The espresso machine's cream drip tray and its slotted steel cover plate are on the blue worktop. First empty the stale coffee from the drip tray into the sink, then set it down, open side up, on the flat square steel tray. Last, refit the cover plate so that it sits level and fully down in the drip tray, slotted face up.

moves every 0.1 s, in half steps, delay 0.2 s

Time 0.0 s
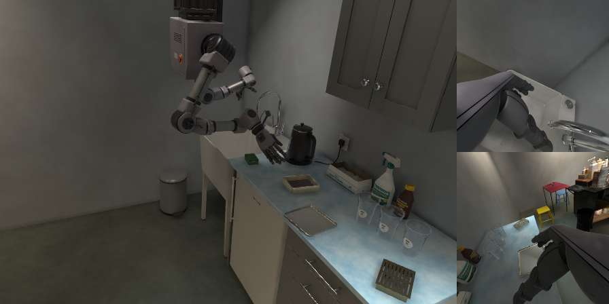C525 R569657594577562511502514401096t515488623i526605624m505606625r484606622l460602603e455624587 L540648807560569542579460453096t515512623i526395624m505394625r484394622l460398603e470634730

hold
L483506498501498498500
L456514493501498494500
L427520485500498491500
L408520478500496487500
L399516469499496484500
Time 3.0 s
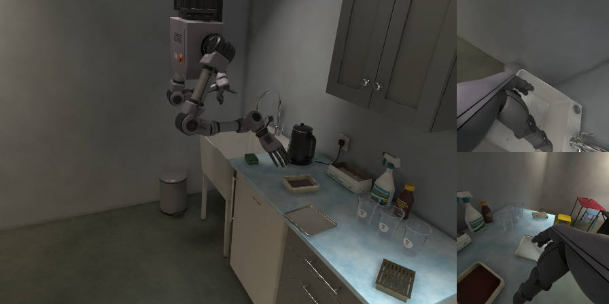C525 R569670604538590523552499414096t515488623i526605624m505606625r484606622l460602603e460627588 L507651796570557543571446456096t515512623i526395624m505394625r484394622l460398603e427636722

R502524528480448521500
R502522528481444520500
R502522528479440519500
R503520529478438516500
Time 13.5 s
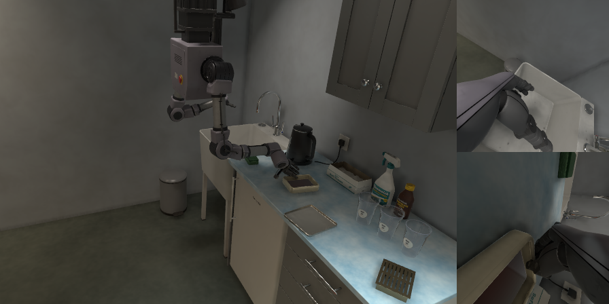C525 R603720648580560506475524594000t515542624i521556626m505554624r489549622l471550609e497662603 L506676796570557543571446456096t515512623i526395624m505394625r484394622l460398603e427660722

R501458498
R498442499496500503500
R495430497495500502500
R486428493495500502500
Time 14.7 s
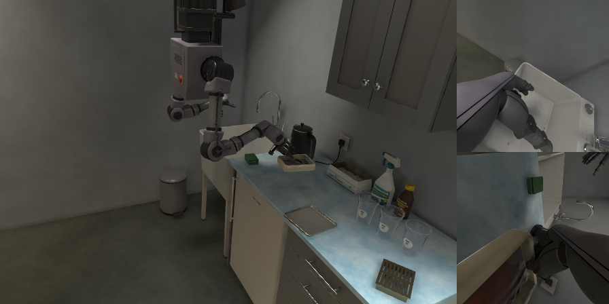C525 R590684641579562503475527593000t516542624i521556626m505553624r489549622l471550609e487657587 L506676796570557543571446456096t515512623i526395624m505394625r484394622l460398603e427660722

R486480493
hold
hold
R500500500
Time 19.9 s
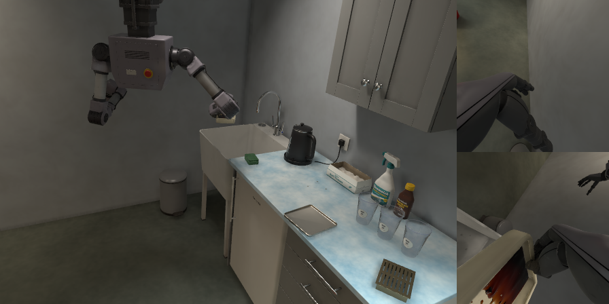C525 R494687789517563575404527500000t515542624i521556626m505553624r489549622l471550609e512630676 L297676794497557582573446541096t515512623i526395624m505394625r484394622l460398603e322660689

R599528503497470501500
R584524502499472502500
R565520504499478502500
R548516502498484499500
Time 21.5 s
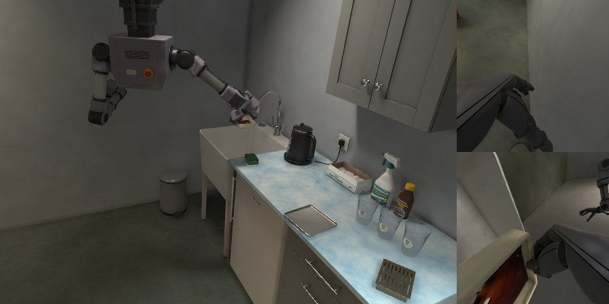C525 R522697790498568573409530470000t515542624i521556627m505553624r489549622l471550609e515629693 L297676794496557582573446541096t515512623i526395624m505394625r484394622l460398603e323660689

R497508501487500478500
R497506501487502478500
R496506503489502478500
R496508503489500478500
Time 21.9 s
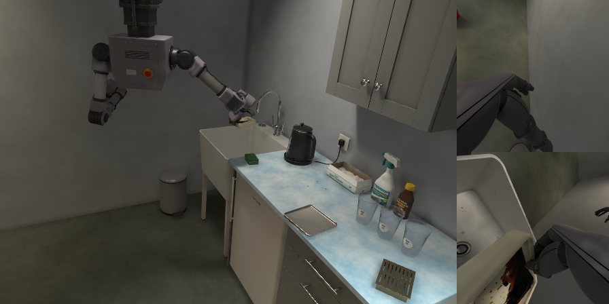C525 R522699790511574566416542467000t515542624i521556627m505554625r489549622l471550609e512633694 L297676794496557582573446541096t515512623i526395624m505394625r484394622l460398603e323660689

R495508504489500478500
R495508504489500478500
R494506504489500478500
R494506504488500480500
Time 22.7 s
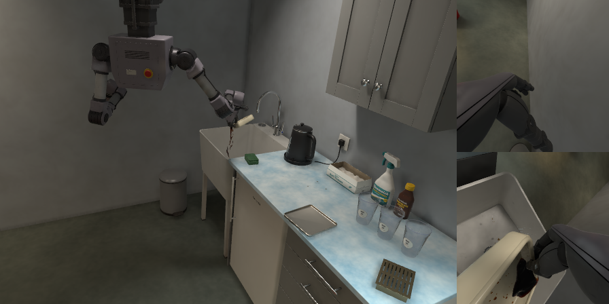C525 R521702791533578553430558458000t515542624i521556627m505554625r489549622l471550609e497646702 L297676794496557582573446541096t515512623i526395624m505394625r484394622l460398603e323660689

R491510504489500478500
R491510504489502478500
R490512506487502478500
R489514508485500477500
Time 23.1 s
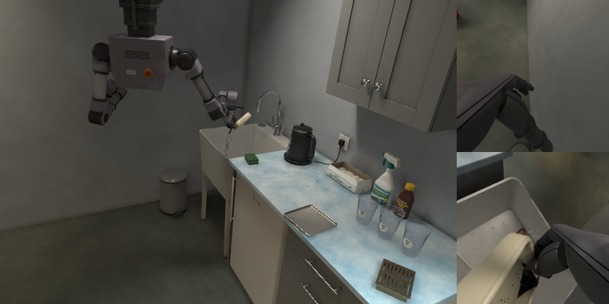C525 R520705791545577546439564453000t514542624i521555626m505555625r489549622l471550609e486652708 L297676794496557582573446541096t515512623i526395624m505394625r484394622l460398603e323660689

R489516508484500474500
R487520509482500469500
R484522510480500465500
R481522511478500464500
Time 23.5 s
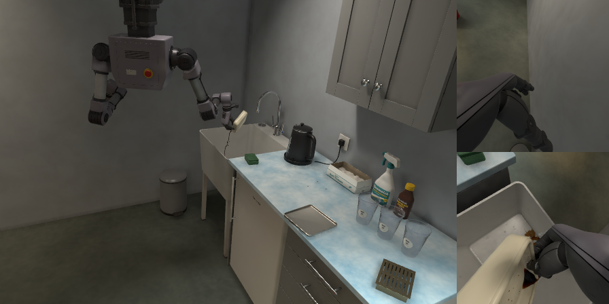C525 R518708792558572538452568445000t514542624i521555626m505555625r489549622l471550609e473656717 L297676794496557582573446541096t515512623i526395624m505394625r484394622l460398603e323660689

R481516511480500465500i498479490m500488495r500499500l500499500
R481508511480500465500
R481502511480502465500
R481498511480500465500t508533482m500486493
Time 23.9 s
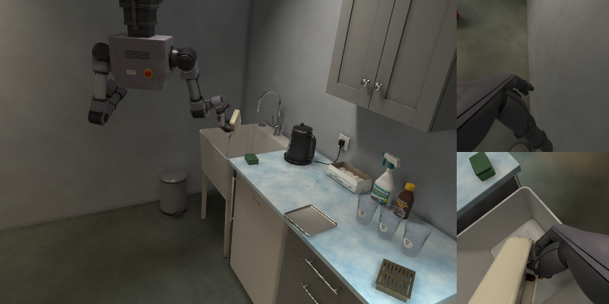C525 R514711794577558526471569433000t513542624i521554626m505557626r489548622l471549609e459656726 L297676794496557582573446541096t515512623i526395624m505394625r484394622l460398603e323660689

R483498512481500466500
R484500510482500469500
R486500511485500472500
R489500508488500480500t510534481i498481491
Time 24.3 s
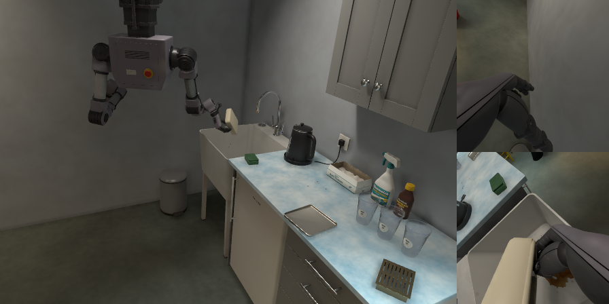C525 R511710796589541520487564424000t512542624i521553626m505557626r489548622l472549609e451652736 L297676794496557582573446541096t515512623i526395624m505394625r484394622l460398603e323660689

R493500505491500487500
R496500503496500494500
hold
hold
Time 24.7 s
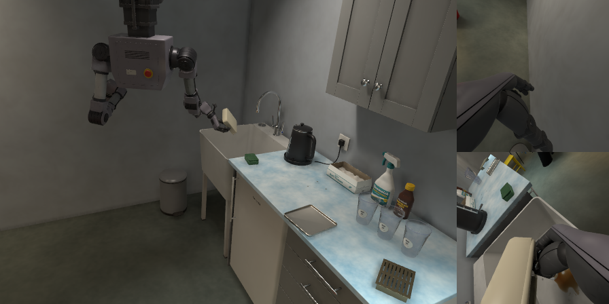C525 R510710797592535517492561421000t513542624i521553626m505557626r489548622l472549609e449649742 L297676794496557582573446541096t515512623i526395624m505394625r484394622l460398603e323660689

hold
hold
Rm500485492
hold
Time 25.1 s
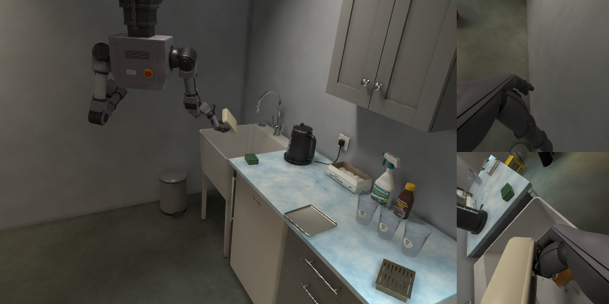C525 R510710797592535517492561421000t513542624i521553626m505557626r489548622l472549609e449649742 L297676794497557582573446541096t515512623i526395624m505394625r484394622l460398603e323660689

hold
hold
R506498496508500511500
R513498491515500523500t510534481
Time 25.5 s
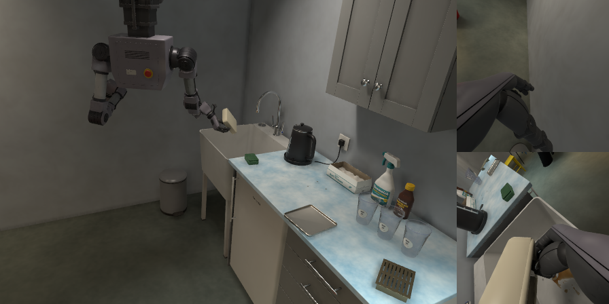C525 R510710797592535518492561421000t513542624i521553626m505557626r489548622l472549609e449649742 L297676794496557582573446541096t515512623i526395624m505394625r484394622l460398603e323660689

R522498484522500536500
R524496483527500545500
R528490485531500549500
R528486485531500549500
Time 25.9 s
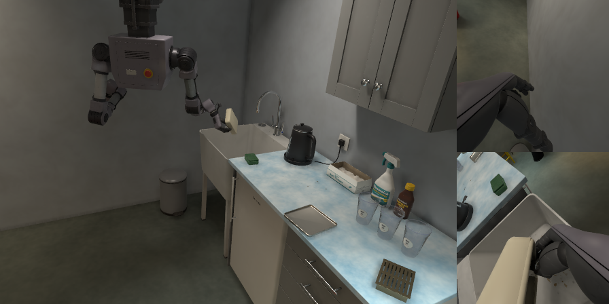C525 R513710795582553523476567430000t514542624i521554626m505557626r489548622l472549609e455655730 L297676794497557582573446541096t515512623i526395624m505394625r484394622l460398603e322660689

R527480487531500549500
R525478486531500549500
R524474488531500549500
R522472487531500549500
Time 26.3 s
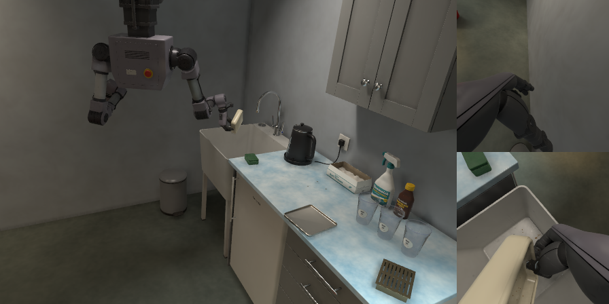C525 R518707792559572538452568445000t515542624i521555626m505555625r489548622l472549609e472656716 L297676794497557582573446541096t515512623i526395624m505394625r484394622l460398603e322660689

R522470489530498551500
R520470488532498552500
R516468490530500551500
R513460491530502551500
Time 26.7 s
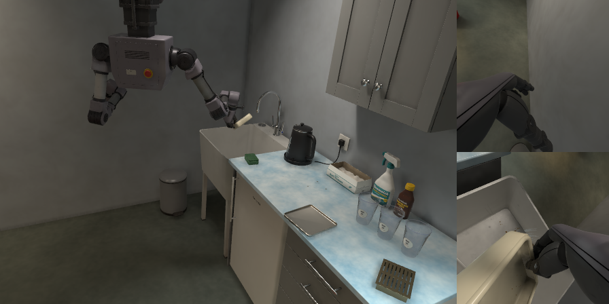C525 R520701790527578557427555460000t516542624i521556626m505553624r489548622l472549609e498646701 L297676794497557582573446541096t515512623i526395624m505394625r484394622l460398603e322660689

R514446494531500549500
R513434496529500548500i498478490m500490495
R513436497524502541500
R509450500519502530500
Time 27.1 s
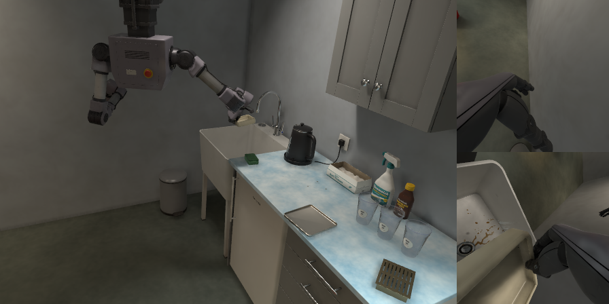C525 R521691790503571570412536467000t517542624i521556626m505553624r489548622l472549609e517626692 L297676794497557582573446541096t515512623i526395624m505394625r484394622l460398603e322660689

R506474501512502517500
R504490500
hold
hold
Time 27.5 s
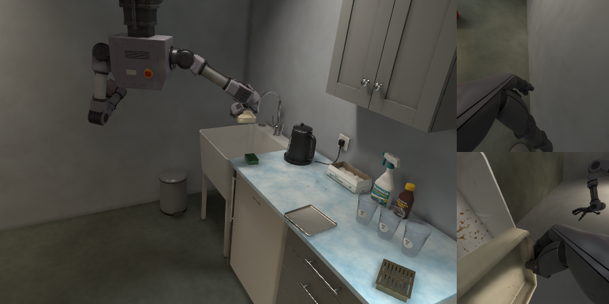C525 R522684790494565576407525471000t517542624i521556627m505552624r489548622l472549609e522618691 L297676794497557582573446541096t515512623i526395624m505394625r484394622l460398603e322660689

hold
Rt505534481m500491495
R502500501
hold
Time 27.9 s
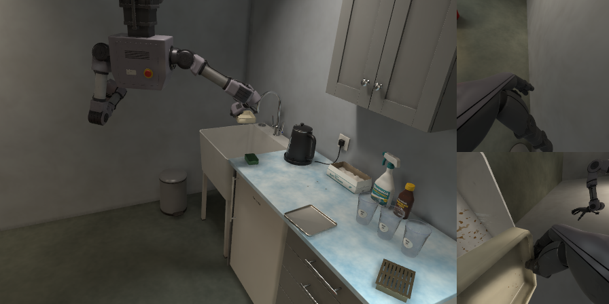C525 R522684790494565576408525471000t517542624i521556627m505552624r489548622l472549609e522617691 L297676794496557582573446541096t515512623i526395624m505394625r484394622l460398603e323660689

hold
hold
R479504503500512500500t504534481
R453510505501526503500
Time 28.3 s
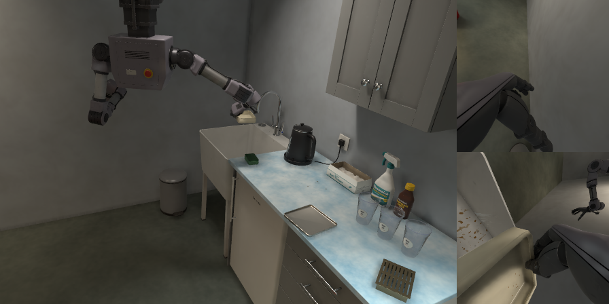C525 R522684790494565576407525472000t517542624i521556626m505553624r489548622l472549609e522618691 L297676794497557582573446541096t515512623i526395624m505394625r484394622l460398603e323660689

R426518505501538507500
R410520508504546509500
R401520510506550510500
R400518512505550512500
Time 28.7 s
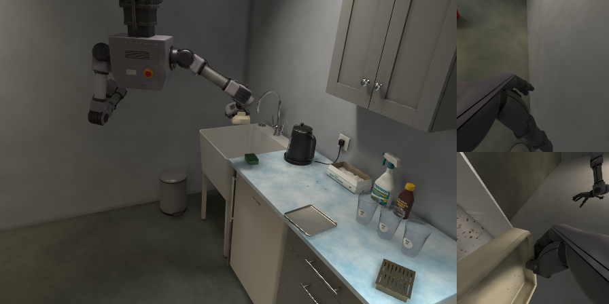C525 R509688791510564576402521495000t516542624i521556626m505553624r489548622l472549609e520621683 L297676794496557582573446541096t515512623i526395624m505394625r484394622l460398603e323660689

R402516513505550512500
R408514514504550509500
R422512512504542506500
R439510509502532505500
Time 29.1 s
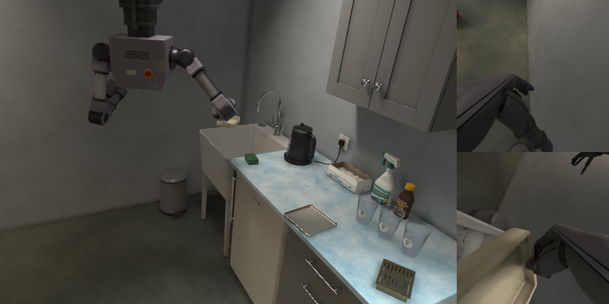C525 R490691793532564570406513531000t516542624i521556626m505553624r489548622l472549609e493646674 L297676794496557582573446541096t515512623i526395624m505394625r484394622l460398603e323660689

R470504505501516503500
R490500502
R502498501501500498500t503534481m500491495
R500500500
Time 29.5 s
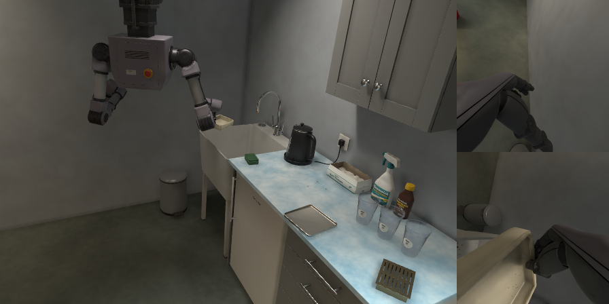C525 R482693794540564566411510544000t516542624i521556626m505553624r489548622l472549609e475655674 L297676794496557582573446541096t515512623i526395624m505394625r484394622l460398603e323660689

hold
hold
hold
B499499499
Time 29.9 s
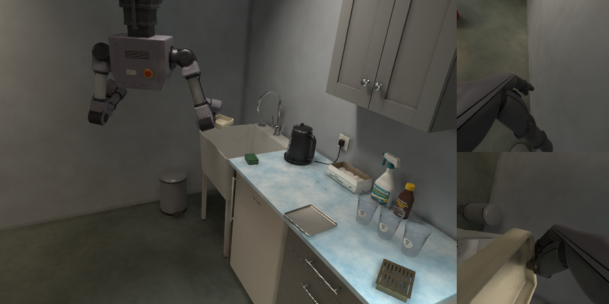C525 R482693794540564566411510544000t515542624i521556626m505553624r489548622l472549609e475655674 L297676794497557582573446541096t515512623i526395624m505394625r484394622l460398603e323660689

B496496498
B491491495
B486487492
B482482489
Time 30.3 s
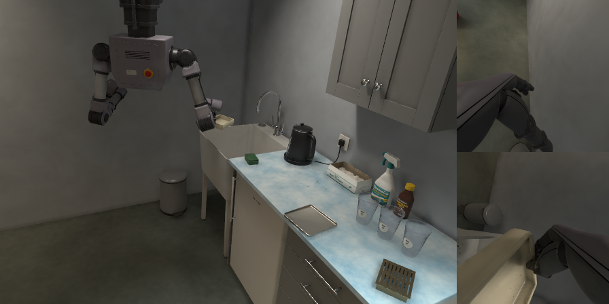C525 R484693792540564566411510545000t515542624i521556626m505553624r489548622l472549609e476655671 L299676793497557582574446541096t515512623i526395624m505394625r484394622l460398603e324660688

B477478487
B473474485
B469470482
B465467480
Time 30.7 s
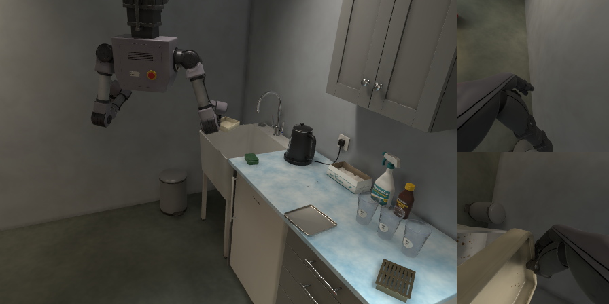C525 R498693776543564564413510549000t515542624i521556626m505553624r489548622l472549609e484655658 L313676785501557582575446537096t515512623i526395624m505394625r484394622l460398603e332660680

B461464478
B457460476
B455458474
B452455472
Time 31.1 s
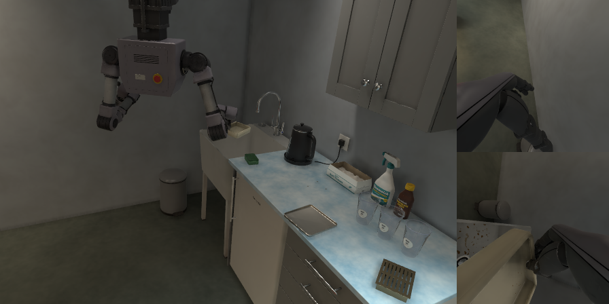C525 R515693754547564561416510554000t515542624i521556626m505553624r489548622l472549609e495655635 L331676774505557582577446533096t515512623i526395624m505394625r484394622l460398603e345660666

B450453471
B448451470
B446450470
B446450470
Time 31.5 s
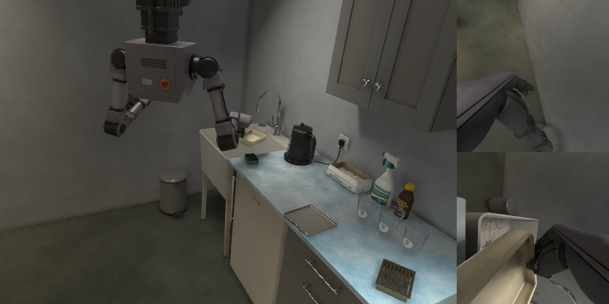C525 R540693716552564556422510561000t515542624i521556626m505554624r489548622l472549609e508655603 L359676753513557581580446526096t515512623i526395624m505394625r484394622l460398603e361660647

B445448468
B445449468
B444448468
B446450470
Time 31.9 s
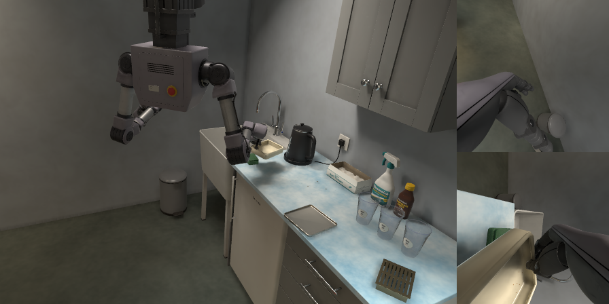C525 R559693681557564552427510568000t515542624i521556626m505554624r489548622l472549609e519655568 L381676733520557580582446519096t515512623i526395624m505394625r484394622l460398603e376660625

B447451470
B448451470
B449453471
B452455472
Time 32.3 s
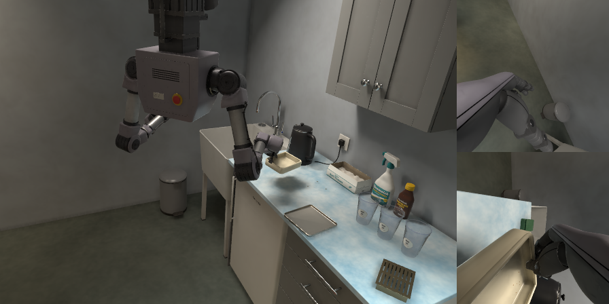C525 R578693637562564546434510574000t515542624i521556626m505554624r489548622l472549609e526655532 L406676706527557577583446511096t515512623i526395624m505394625r484394622l460398603e389660602

B454457474
B458460476
B462464478
B466468480
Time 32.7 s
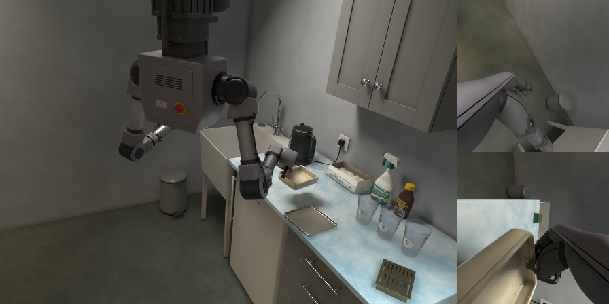C525 R588693606565564542439510579000t515542624i521556626m505554624r489548622l472549609e529655501 L422676687532557575584446505096t515512623i526395624m505394625r484394622l460398603e399660581

B469470482
B474475485
B478479487
B482483490
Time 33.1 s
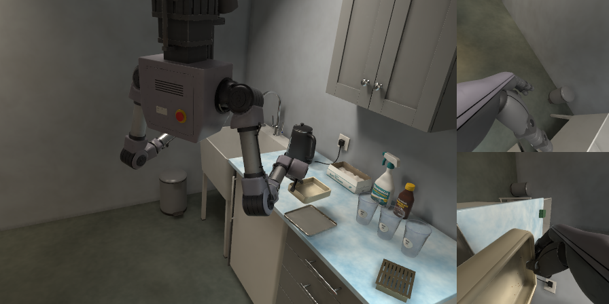C525 R595693581567564538443510582000t515542624i521556626m505554624r489548622l472549609e530655479 L433676671537557573584446501096t515512623i526395624m505394625r484394622l460398603e404660566

B486487492
B491491495
hold
hold
